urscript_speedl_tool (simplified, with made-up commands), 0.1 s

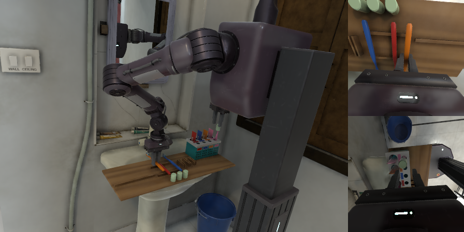R 287 414 1210, 1 100 2, 56 1 -83, 34. L -24 569 988, 1 100 1, -84 2 -54, 11. Base. Camera 623, 4 31 95, 99 -11 0

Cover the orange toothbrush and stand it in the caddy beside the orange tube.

right: speedl(in_tool([-0.218, 0.080, 0.040, 0.00, 0.00, 0.00]), a=5)
right: rq_move(175)
left: speedl(in_tool([-0.012, 0.016, -0.084, 0.54, -0.07, 1.11]), a=5)
left: rq_move(255)
set_base([0.000, 0.000, 0.00])
